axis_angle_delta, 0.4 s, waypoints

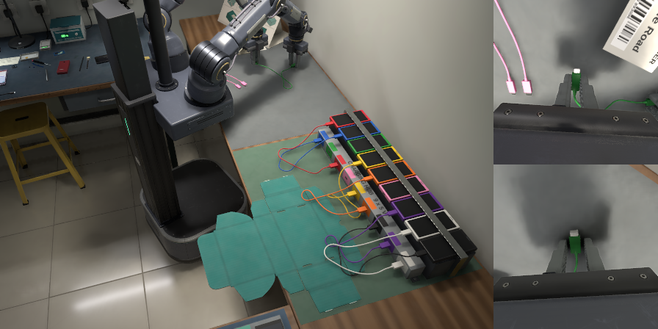R 609 -21 13, 0 0 -100, 21 -98 0, 26. L 427 42 61, 0 1 -100, 100 1 0, 12. Base. Camera -502 -1251 998, 39 58 -71, 82 -57 -2

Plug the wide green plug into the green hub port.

right position: 0.0 -0.1 -0.1; rotation: -0.06 1.00 0.04 0.1; gripper: 0.0
left position: 0.1 -0.1 0.1; rotation: -0.32 -0.16 -0.94 0.6; gripper: 0.0
base: 0.0 0.1 0.1
